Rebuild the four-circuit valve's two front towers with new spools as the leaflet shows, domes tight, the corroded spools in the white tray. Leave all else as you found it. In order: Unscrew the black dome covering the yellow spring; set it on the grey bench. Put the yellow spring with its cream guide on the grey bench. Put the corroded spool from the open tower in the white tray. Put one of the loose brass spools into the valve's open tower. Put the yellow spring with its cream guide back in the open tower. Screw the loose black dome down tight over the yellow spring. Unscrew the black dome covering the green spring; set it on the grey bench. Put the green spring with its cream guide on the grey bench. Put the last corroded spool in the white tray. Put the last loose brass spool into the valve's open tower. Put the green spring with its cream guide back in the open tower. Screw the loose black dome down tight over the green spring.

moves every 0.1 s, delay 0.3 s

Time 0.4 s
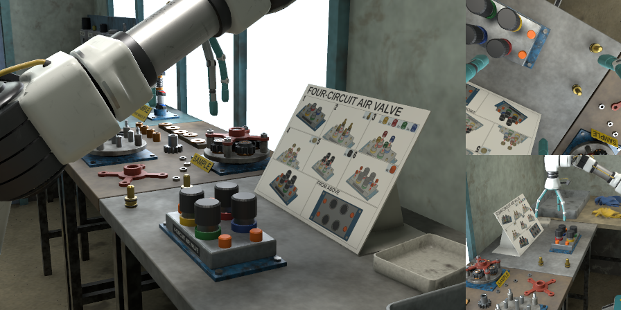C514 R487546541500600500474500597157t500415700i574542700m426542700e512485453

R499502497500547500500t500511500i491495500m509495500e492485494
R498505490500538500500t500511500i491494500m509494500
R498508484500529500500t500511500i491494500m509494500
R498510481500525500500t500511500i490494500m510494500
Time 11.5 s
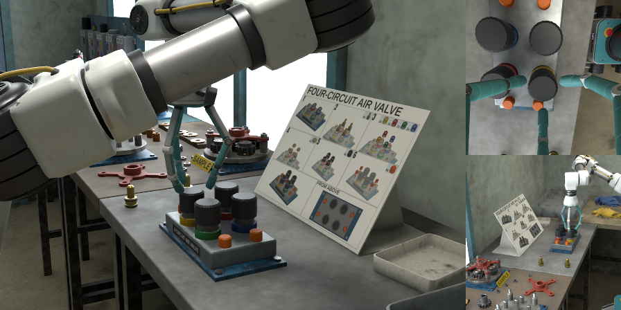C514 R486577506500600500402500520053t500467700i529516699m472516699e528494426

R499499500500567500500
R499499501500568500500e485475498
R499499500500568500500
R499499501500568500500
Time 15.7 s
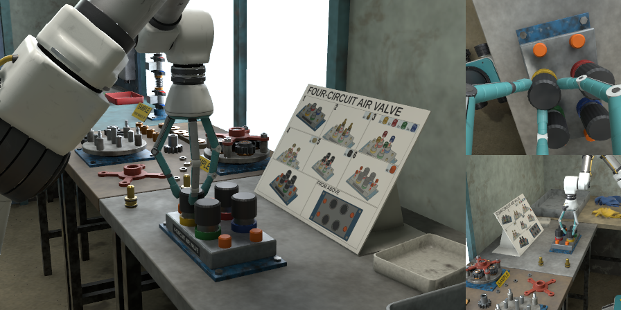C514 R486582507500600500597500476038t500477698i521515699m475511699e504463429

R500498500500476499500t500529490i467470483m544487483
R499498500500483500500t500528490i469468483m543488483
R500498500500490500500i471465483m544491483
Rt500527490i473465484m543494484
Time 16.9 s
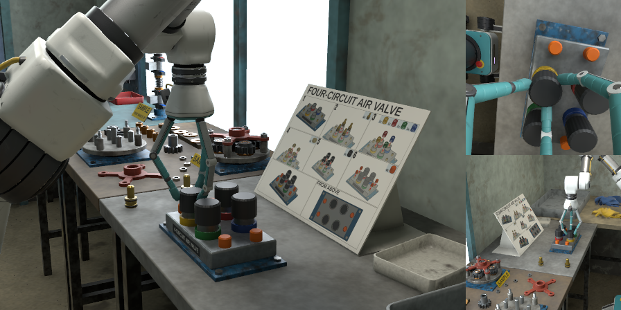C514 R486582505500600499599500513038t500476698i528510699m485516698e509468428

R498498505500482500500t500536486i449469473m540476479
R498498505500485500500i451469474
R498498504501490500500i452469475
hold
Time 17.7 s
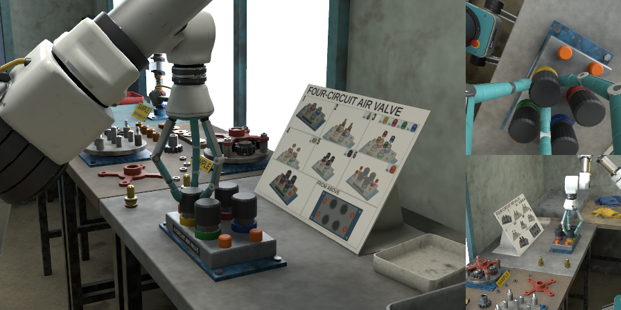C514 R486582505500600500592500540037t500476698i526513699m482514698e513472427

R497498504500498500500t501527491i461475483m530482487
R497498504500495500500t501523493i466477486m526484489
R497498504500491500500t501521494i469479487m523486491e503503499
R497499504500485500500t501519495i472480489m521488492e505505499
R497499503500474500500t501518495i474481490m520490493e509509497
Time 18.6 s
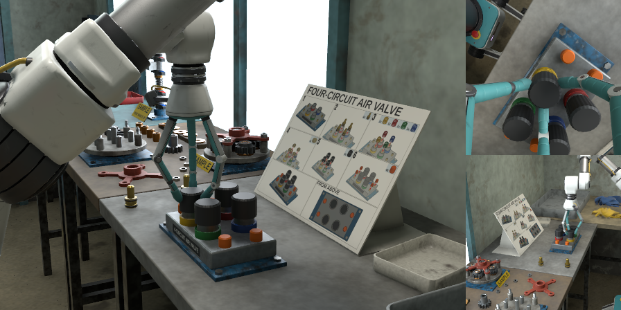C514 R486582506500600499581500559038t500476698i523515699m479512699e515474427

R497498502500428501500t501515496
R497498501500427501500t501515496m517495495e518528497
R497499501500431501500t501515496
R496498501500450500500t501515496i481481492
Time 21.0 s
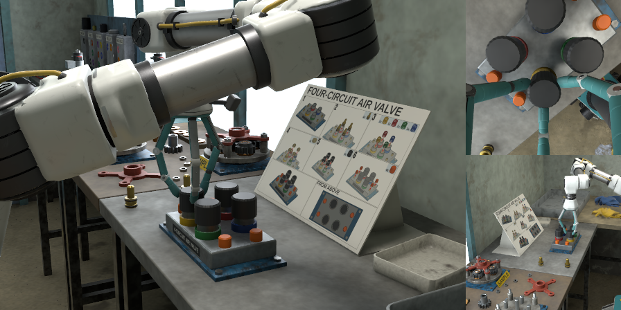C514 R486582507500600500440500420039t500474699i524513699m479513698e532507428

R500498500500430499500
R500498500500442499500
R500498501500464500500t501516496i481481492m514495496
hold
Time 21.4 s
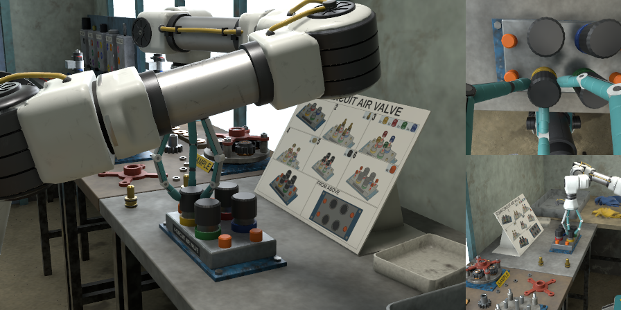C514 R485582506500600500516500401039t500475699i525513699m479513698e534513429

hold
hold
hold
R500498501500501499500t501511497i485486494m510496497
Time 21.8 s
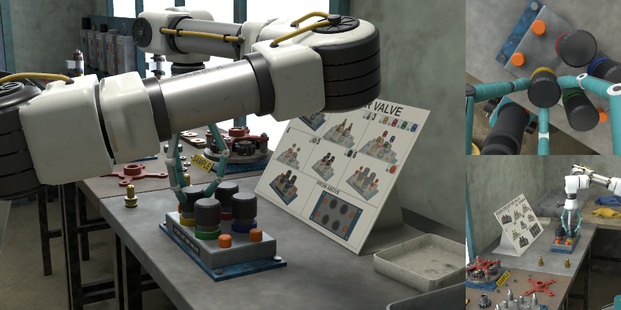C514 R485582506500600500554500416039t500475699i524513699m479513698e534515429

R500498501500502499500t500504499i495495498m504499499
R499498501500504499500t500499500i501500500m500501500
R499498501500509500500t500499500i501501500m499501500
R499499501500527500500t500499500i502501500m499501500e499492497
R499499501500547500500t500498500i502501500m498501500
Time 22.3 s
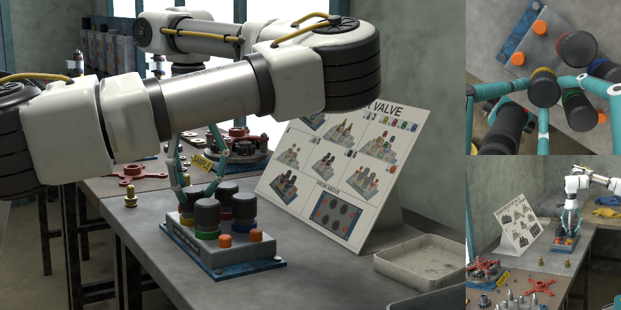C514 R486582506500600500554500416040t500474699i525514699m478513699e534515429

R499499501500562500500t500497500i503501500m497501500
R498499500500568500500t500497500i501501500e497484495
R499499500500570500500t500497500i501501500m497501500
R498499500500570500500e495481496
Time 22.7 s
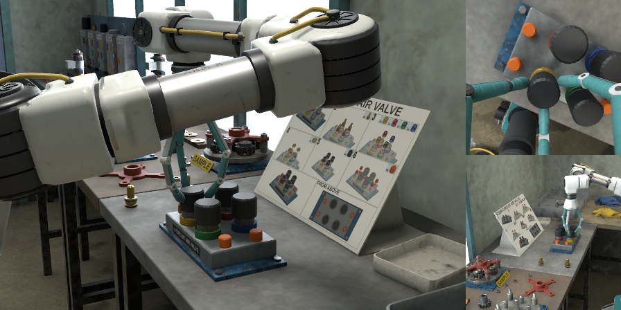C514 R486581506500600500522500402046t500471699i527515699m476515699e534512429

R499499501500570500500
R499499501500571500500m499501500e494481497
R498499501500571500500
R499499500500571500500e494482496
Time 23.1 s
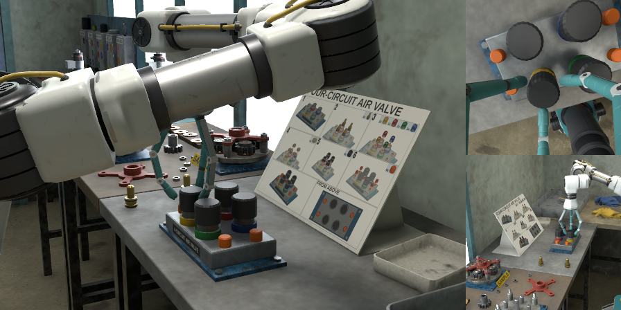C514 R486581506500600500444500417051t500468699i528516699m473516699e532505428

R498499500500571500500
R499499500500571500500e492479496
R499498500500570500500
R499498500500570500500
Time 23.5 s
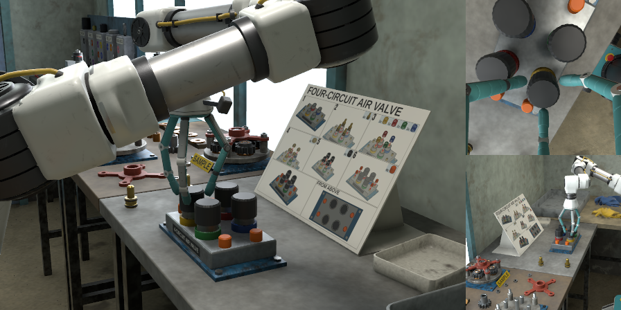C514 R486581506500600500401500484052t500468699i528516699m472517699e530499427

R498499500500571500500e491480497
R499499501500571500500
R499499501500571500500e487476499
R499499500500571500500
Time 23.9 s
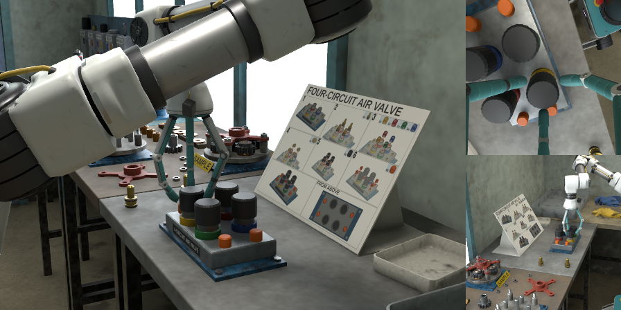C514 R486581506500600500421500561052t500468699i528516699m472517699e527492426

R499499500500571500500
R498499500500570500500e485477500
R498499500500570500500
R499499500500571500500e481473499
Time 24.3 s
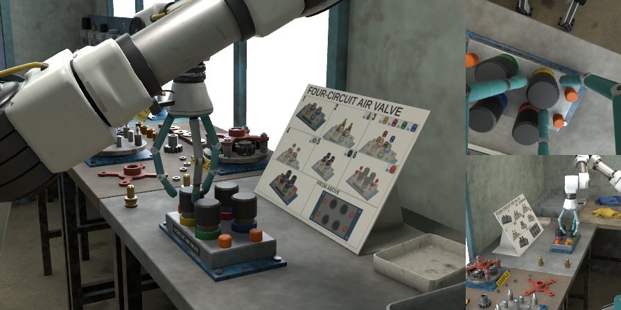C514 R486581506500600500492500600052t500468699i528516699m472517699e522484426

R499499500500571500500
R499499501500571499500e477472502
R499499501500570499500
R499499500500570499500e472472504
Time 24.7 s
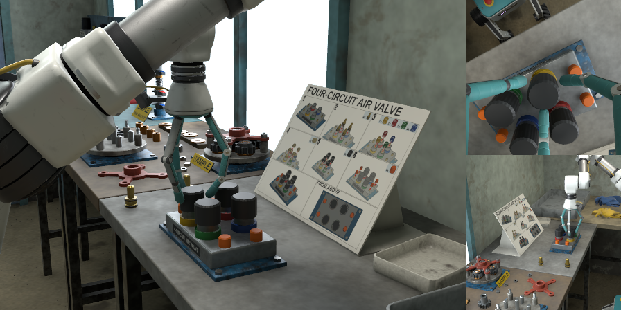C514 R486581506500600500567500574052t500468699i529516699m472517699e516475427

R499499500500571500500
R499499500501567500500
R499498501501548500500e477481504
R499499500500526499500
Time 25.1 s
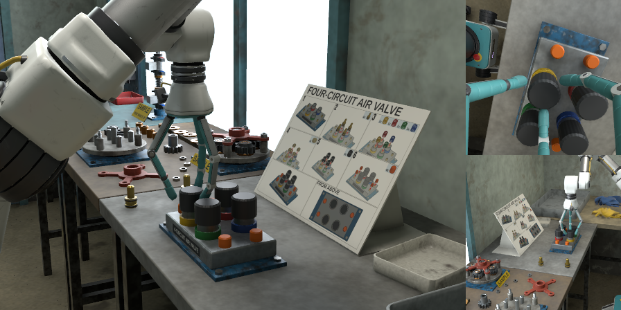C514 R486581506500600499600500501052t500468699i529516699m472517699e506465429

hold
hold
hold
hold
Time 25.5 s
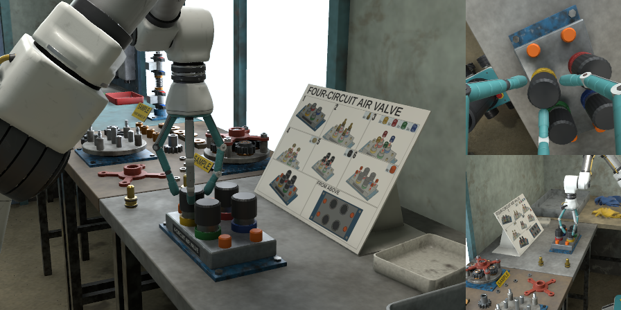C514 R486581506500600500587500451052t500468699i529516699m472517699e500460430

R498498500500499500500t500504500i496498500m503498500
R498499501500498500500
R499499501500496500500t500504500i496498500
R499499501500492500500t500504500i496498500m503498500
R499499500500475500500t500500501i499499500m500499500
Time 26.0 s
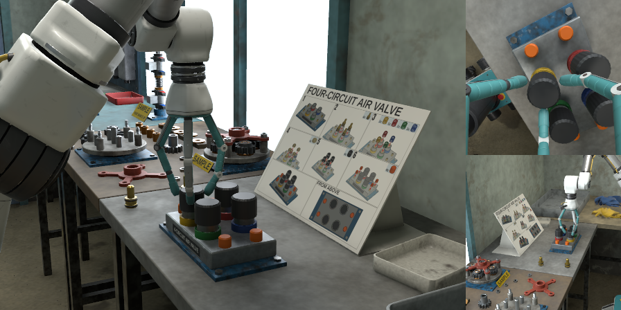C514 R486581506500600500587500451048t500470699i527515699m473516699e500460430

R498499500500455500500t500504499i493496498m506496499
R498499500500441500500t500510497i485491495m514492496e531527493
R499499500500435500500t500515495i479488493m520489494
R499499500500434500500i481487494e528528494
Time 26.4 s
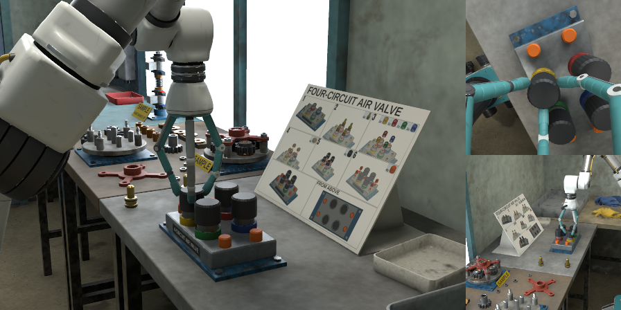C514 R486581506500600500594500467043t500472700i524514700m475514699e504463429

R499499500500433500500m520491494
R499499501500433500500i482486494m520492494e524528497
R498499501499433500500
R498499501499433500500i483486494e520527499
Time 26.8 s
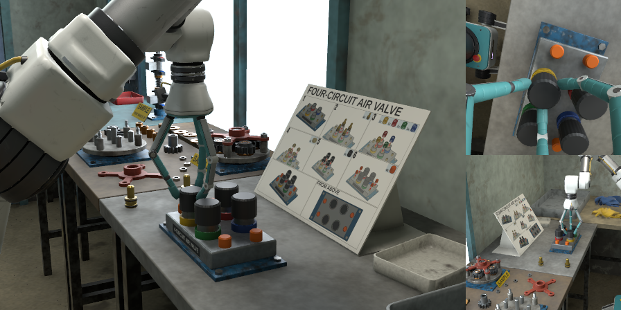C514 R486581506500600500592500539039t500475698i522515699m476512699e514472427

R498499501500433500500
R498499501500433500500e517525497
R498498501500433500500
R498498501499433500500e514523499
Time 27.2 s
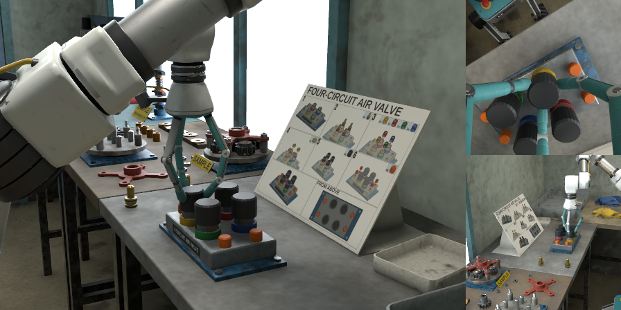C514 R486581506500600500538500592039t500474698i522514699m476512699e521481426

R498499501499433500500
R498499501500432500500e512523500
R498499500500432500500
R498498500500433500500i483486494m520494494
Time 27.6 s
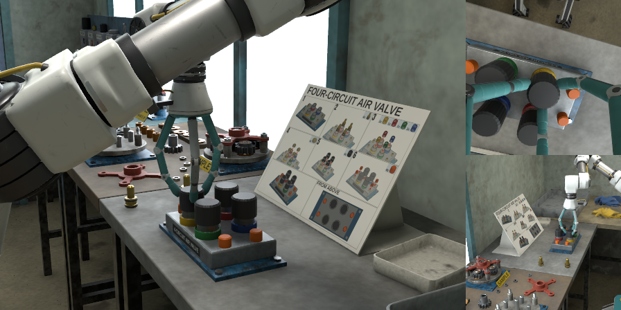C514 R486581506500600500462500593039t500474698i522514699m477512699e525489426

R498499500500433500500e509522500
R498499500500433499500
R498498500500432499500
R498499500500432499500e507520501
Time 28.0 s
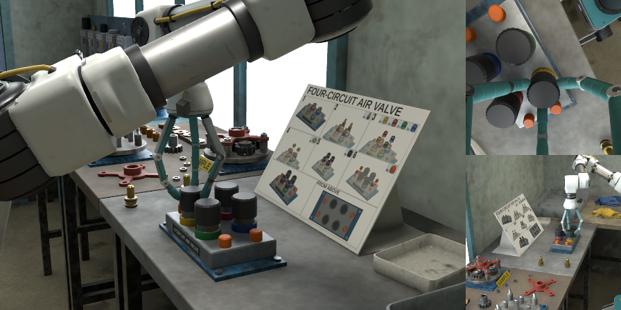C514 R486581506500600500408500539039t500474698i523513699m477512699e529497427

R498499500499433500500
R498498500499433500500e506517501
R498499500500433500500
R498499500500433500500i481487493m518492494e505517501
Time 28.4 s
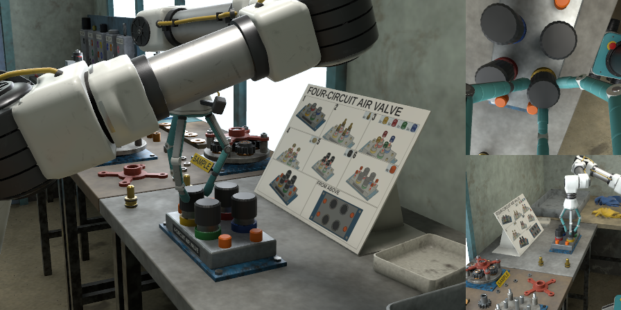C514 R486581506500600500407500462039t500474698i523513699m478512698e531503427

R498498500500433500500
R498498500500433499500
R499499500500436500500e504516500
R499499500500454500500
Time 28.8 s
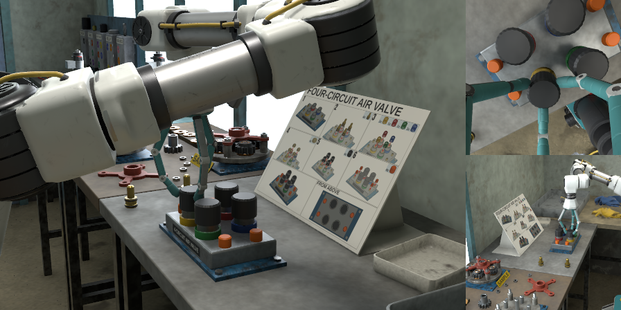C514 R486581506500600500460500408039t500474698i523512699m478512698e533509428

R499499500500475500500
hold
hold
hold
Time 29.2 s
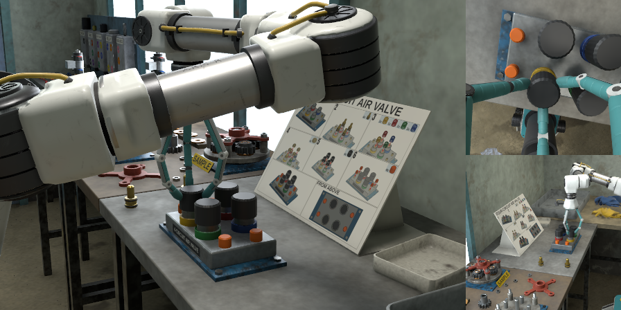C514 R486581506500600500524500403039t500474698i524513699m478512698e534512429

hold
R499499501500501500500t500507498i490494497m509496497
R499499501500502500500t500499500i500500501m500500501
R499499501500503500500i501500500m499500500
R498499500500508500500t500498500i501500500m499501500
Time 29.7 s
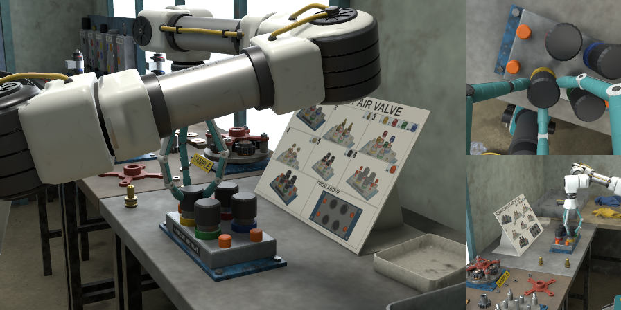C514 R486581506500600500528500404039t500474698i523513699m478512698e534513429

R498499500500525500500t500498500i502501499m499501499
R498499500500545500500t500498500i502501500m498501500
R499499500500559500500e498488495
R499499501500565499500t500499500i502501500m498501500
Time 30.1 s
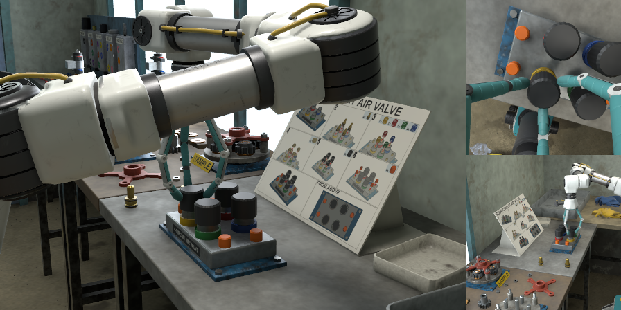C514 R486581506500600500518500402044t500471698i526514699m476514699e534512429

R499499501500566499500t500498501i501502500m498502501e496482496
R499499501500567500500m498502501
R498499500500567500500t500498501e495481495
R499499500500567500500
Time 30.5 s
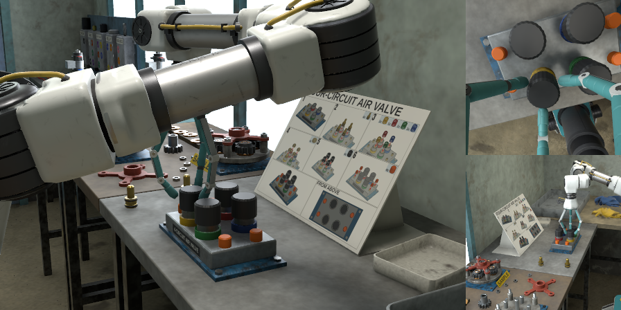C514 R486581506500600500449500414049t500469699i528515699m474515699e532507428

R499498500500567500500i501500500m499500500
R498499501500567500500e495483496
R499499500500567500500
R498499501500567499500e492479496
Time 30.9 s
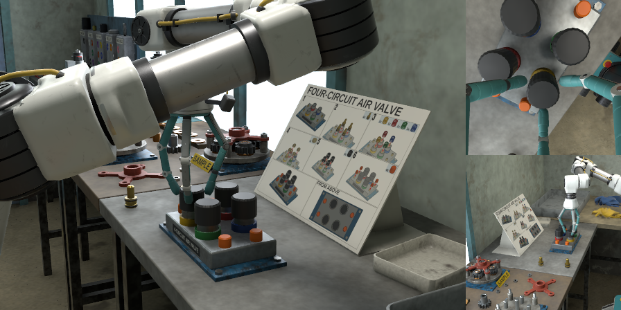C514 R486581506500600500403500474052t500467700i528516699m472516700e531501427

R498499500500568500500
R499499500500568500500
R499499500500567500500e491480496
R499499500500567500500
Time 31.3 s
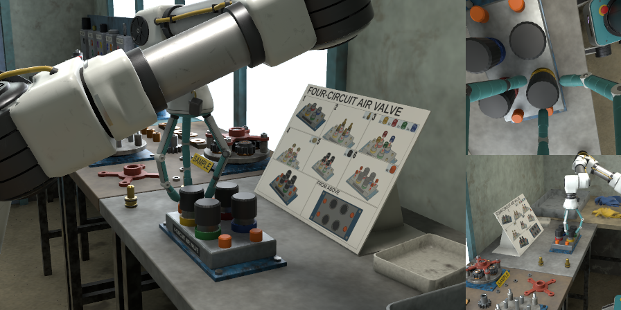C514 R486581506500600500413500550052t500467700i528516699m472516700e528494427

R498499501500567500500e487476498
R499499501500567500500
R499499501500567500500
R499499500500567499500e486478499
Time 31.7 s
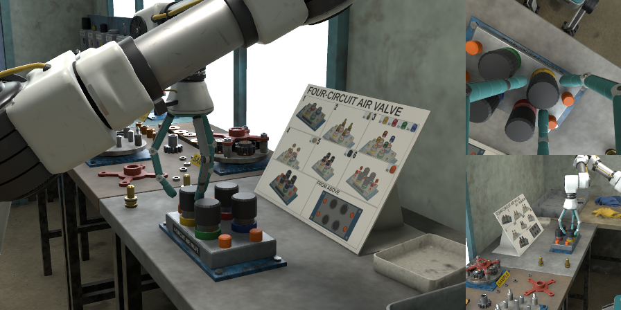C514 R486581506500600500474500596052t500467700i528516699m472516700e524487426

R498499500500567499500
R499499500500568500500e482475500
R499499500501568500500
R499499500501567500500
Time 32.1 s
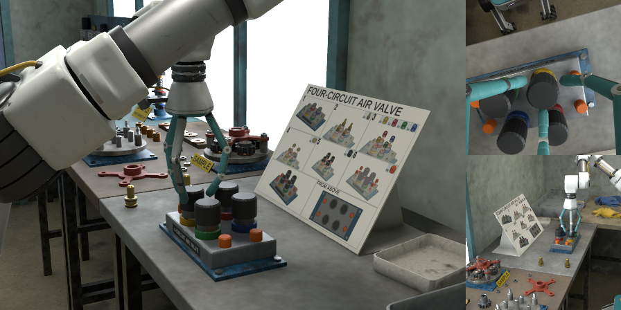C514 R486581506500600500549500587052t500467700i528516699m472516700e519479427

R498499500500567500500e476474503
R499499500500567500500
R499499501500567500500
R499498500500564499500e471475506
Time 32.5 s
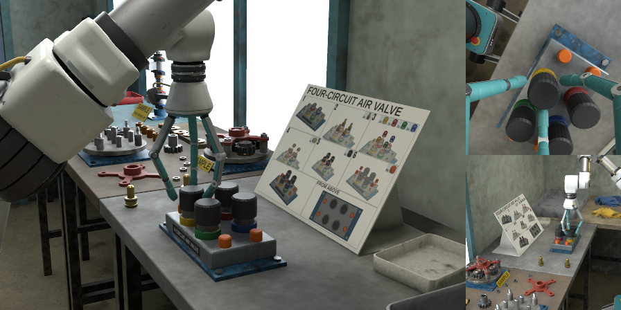C514 R486581506500600500596500527052t500467700i528516699m472516700e512470427

R499499500500546500500
hold
R499499501500509500500
hold
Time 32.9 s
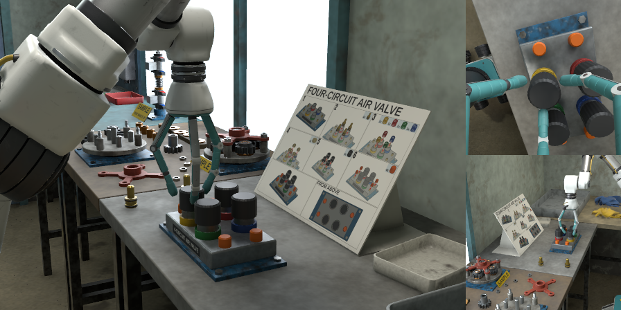C514 R486581506500600500590500457052t500467700i528516699m472516700e502462429

hold
hold
R499499500500499500500t500505500i496498500m505498500
R499499500500497500500
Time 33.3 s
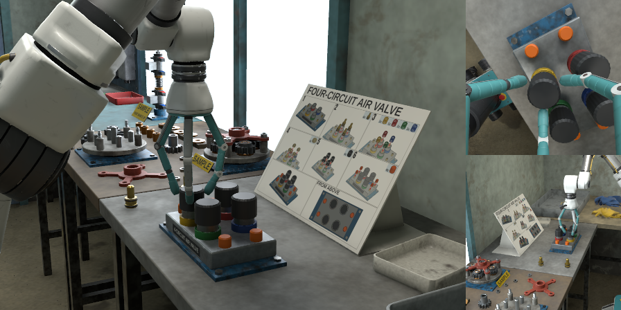C514 R486581506500600500586500450052t500467700i528516699m472516700e501461430

R499499500500496500500t500505500i496498500m505498500
R498499500500492500500t500501500i500500501m500499500
R498499500500475499500t500505499i494497499m507496498
R498499500500455500500t500512497i486492496m515491496e522519495
R499499501500441500500t500517495i479487493m521488493
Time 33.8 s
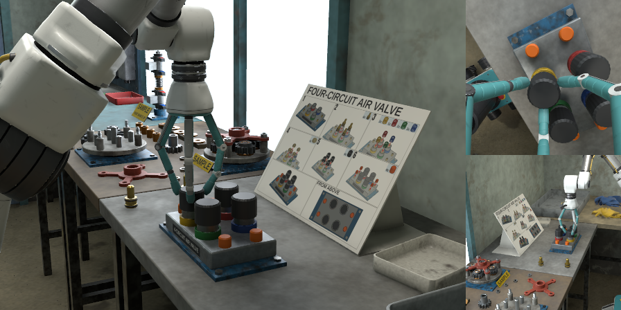C514 R486581506500600500588500453043t500472700i525514699m476514700e502461429

R499499501500435500500t500515495i480486493m521490493
R499499501500434500500t500514496e528528495
R499499501500433500500m522491493
R499499501500433500500
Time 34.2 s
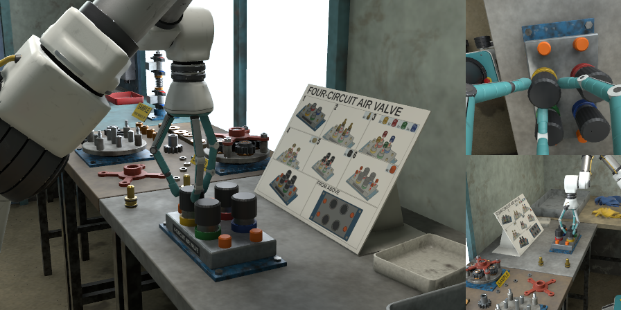C514 R486581506500600500600500501039t500475699i523515699m477511699e510468427

R499499501500432500500e522528497
R499499501500433500500
R498498501500433500500e517525498
R498499501500433500500i482486493m522492493
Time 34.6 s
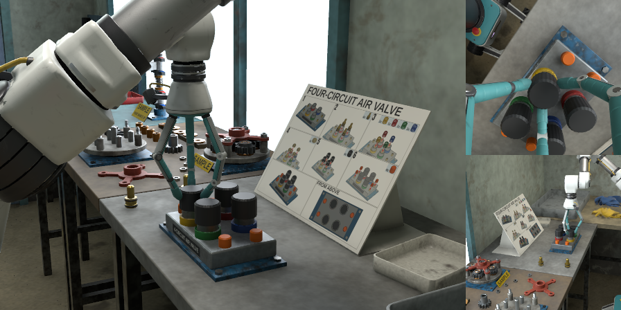C514 R486581506500600500571500571039t500475698i523514699m477511699e518478426

R498499501500432500500e515524498
R497499501500432500500
R497498501500432500500
R497498501499433500500e512523501
